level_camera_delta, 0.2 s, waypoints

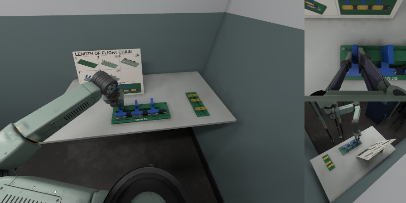R -186 464 436, -5 91 41, 99 0 12, 13. Base. Camera 530, 0 71 71, 100 0 0

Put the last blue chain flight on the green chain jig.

R500502500500500500515 B500500500
